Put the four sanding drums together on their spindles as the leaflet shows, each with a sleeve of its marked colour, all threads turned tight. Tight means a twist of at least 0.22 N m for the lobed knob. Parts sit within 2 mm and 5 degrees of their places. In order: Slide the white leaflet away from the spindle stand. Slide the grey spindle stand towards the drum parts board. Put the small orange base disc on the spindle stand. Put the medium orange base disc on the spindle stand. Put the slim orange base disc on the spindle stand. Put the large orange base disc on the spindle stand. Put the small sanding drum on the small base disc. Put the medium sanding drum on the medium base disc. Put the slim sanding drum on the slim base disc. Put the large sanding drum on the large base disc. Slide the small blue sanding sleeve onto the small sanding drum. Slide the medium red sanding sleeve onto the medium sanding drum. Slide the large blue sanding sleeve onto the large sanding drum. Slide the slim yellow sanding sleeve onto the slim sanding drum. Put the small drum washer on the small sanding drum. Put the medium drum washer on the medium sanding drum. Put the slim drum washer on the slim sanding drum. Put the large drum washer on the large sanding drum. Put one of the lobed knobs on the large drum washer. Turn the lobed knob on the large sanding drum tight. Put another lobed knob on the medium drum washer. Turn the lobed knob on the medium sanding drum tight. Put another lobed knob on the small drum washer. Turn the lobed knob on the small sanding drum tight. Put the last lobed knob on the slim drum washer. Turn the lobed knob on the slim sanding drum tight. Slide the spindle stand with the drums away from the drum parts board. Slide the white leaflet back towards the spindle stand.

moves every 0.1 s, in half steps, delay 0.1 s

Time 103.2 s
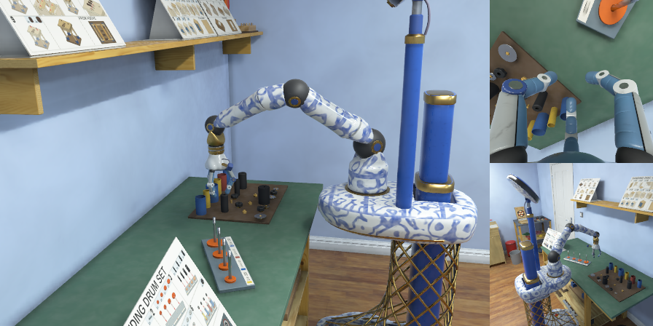C516 R473654683502600500400502490049t500467647i528516647m472516647e542559653

R507510612e481514558
R504516610e482520560
R504520608e480524562
R505526598e483526558
R506530583500500502500e485528549
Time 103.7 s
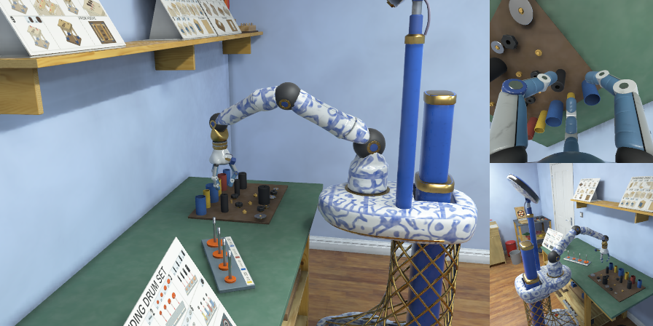C516 R474658712502600500401502490049t500467647i528516647m472516647e537563669

R502530557
R500528533
R501520514
hold
hold
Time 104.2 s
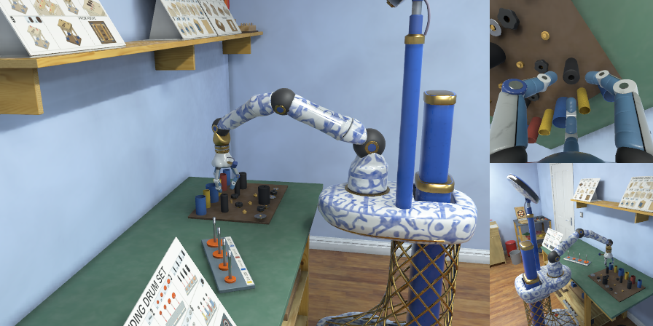C516 R475665723501600500400501490049t500467647i528516647m472516647e534570678

hold
R498514500
R498528500500502500500
R498542500
R500548500
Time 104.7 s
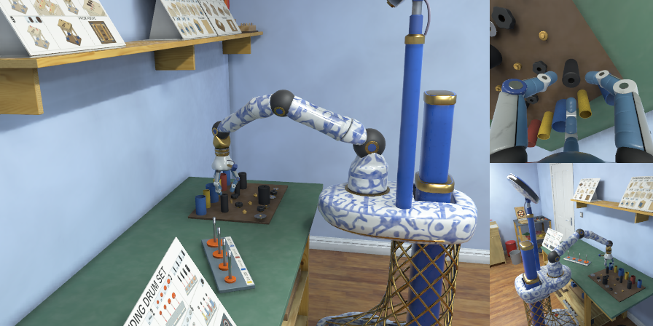C516 R475669723501600500400501491049t500467647i528516647m472516647e533571678

R500542500
R500530500t500503500i497498500m503498500
R500516500t500509500i492495500m508496500
Rt500513500i489494500m511494500
Rt500506498i493496497m508496497
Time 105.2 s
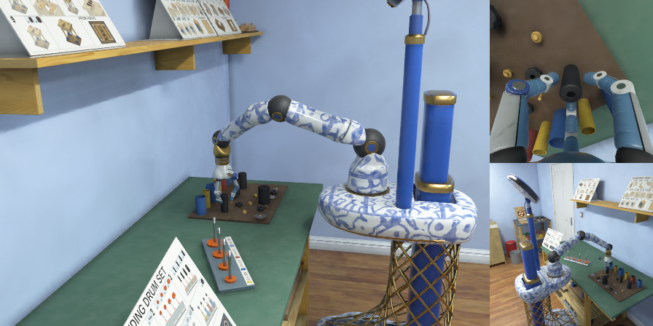C516 R475677723501600500400501491038t500473647i523514647m476514647e531576679

Rt500502500i498499500m502499500
Rt500502499i498498499m502499499
Rt500511496i488493495m511494495
R500496500t500518492i478487488m522488488
R500484500t500521489i473484483m526485483
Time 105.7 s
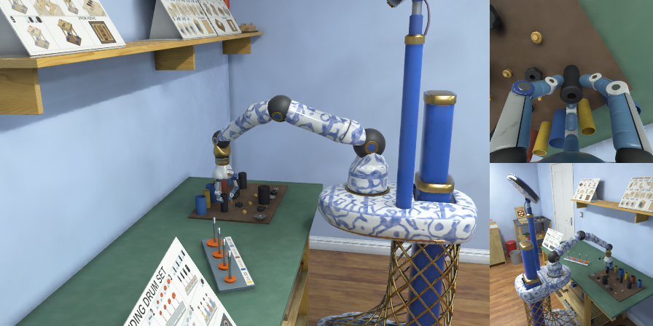C516 R475677723501600500400501491026t500479646i519511646m482511646e531576679

R501470498t500520490m525485484
R502460491i474485484
R502458481
R502458458
R504458433e516464449
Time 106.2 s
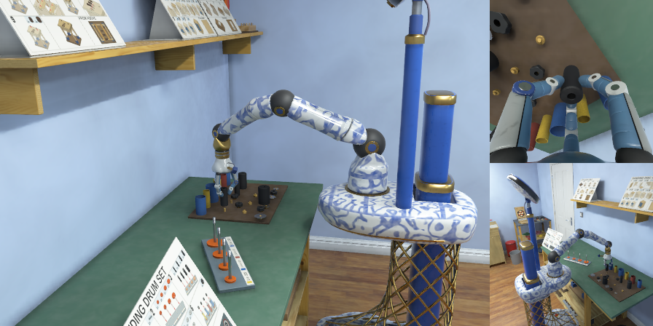C516 R475670721501600500400501491025t500480646i518510646m483510645e533571677

R505460412e520462438
R507462402e526460436
R506464400e528464438
R507468395
R507470395
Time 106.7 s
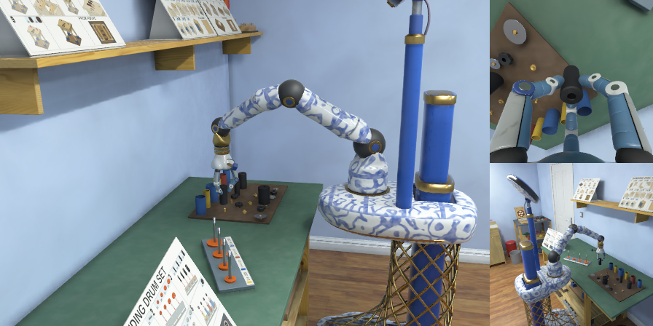C516 R476659695501600500400501491025t500480646i518510646m483510645e539560662

R507472395
R506472396
R506474396
R507476393e528490448
R507478393e527494448
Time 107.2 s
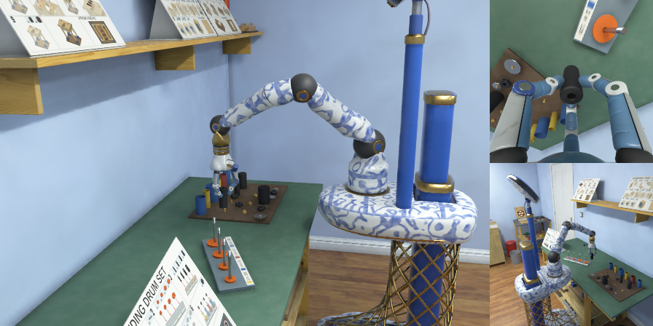C516 R478651667501600501400501491025t500480646i518510646m483510645e548554648

R507478393e526496455
R507480395e525498459
R507482393e523502459
R507482393e519506460
R507484393
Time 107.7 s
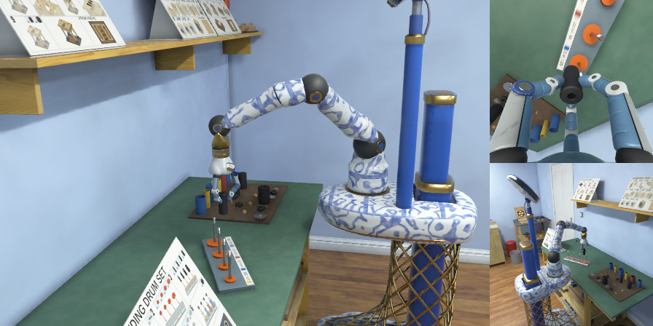C516 R479647642501600501400501491025t500480646i518510646m483510645e554553635

R507486393
R507490393
R506494396
R506498406
R505504420500498500500
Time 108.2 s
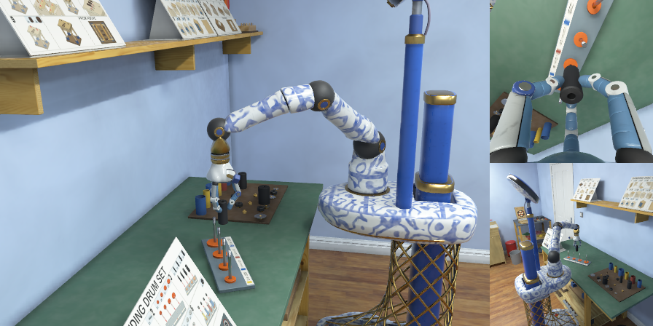C516 R481644610501600501400501491025t500480646i518510646m483510645e558557625

R503512444
R502516467
R501512485
hold
hold
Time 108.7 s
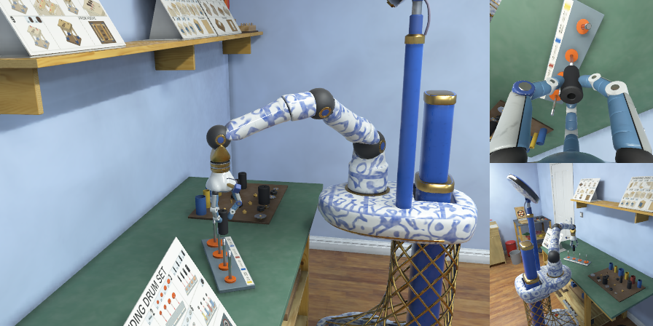C516 R482646600501600501400501490025t500480646i518510646m483510645e557563620

hold
R500504502498500500500
R502512501e501504496
R502516501498500499500e501508494
R502516500498500499500
R500512500
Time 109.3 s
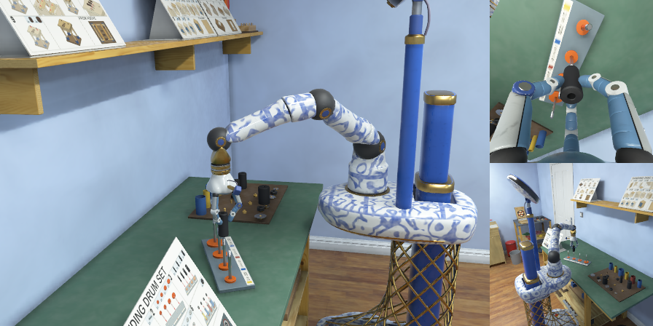C516 R482649600501600500400501490025t500480646i518510646m483510645e557563620

R500512500
R500512500
R500512500
R500516502i474486483m524486485
R500524502
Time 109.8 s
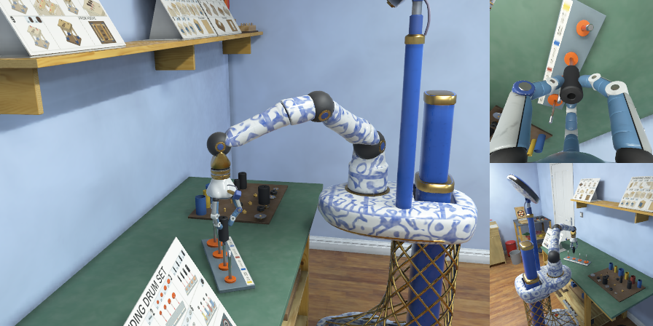C516 R482652600501600499400501490025t500480646i518510646m483510645e556565619

R500536500
R500548500
R500554500
R500556500
R500554500
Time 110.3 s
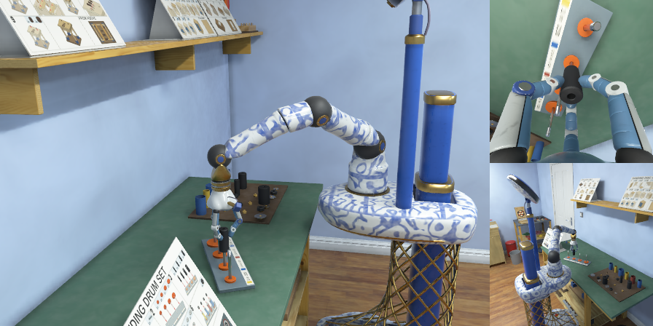C516 R482663600502600499400502491025t500480646i517511646m482510645e554569618

R500546500
R500534502
R500524502t500515493i480488489m519489490
R500512500t500505498i493496497m507496497
R500502500t500499500i500501500m499500500
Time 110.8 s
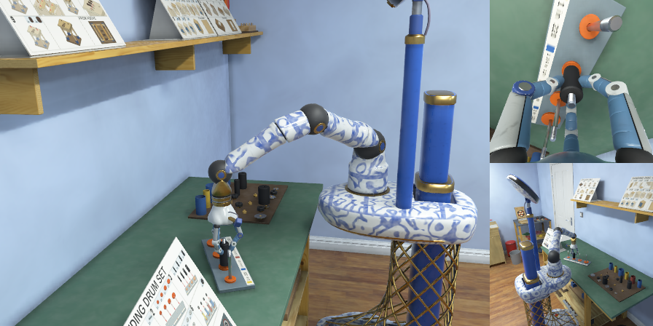C516 R482674600502600499400502490025t500480646i518511646m482510646e552574617

Rt500499500i501501500m499501500
Rt500499500i501501500m499501500
Rt500498500i501501500m498501500
Rt500494500i505503500m495503500
Rt500492500i506503500m494504500
Rt500495500
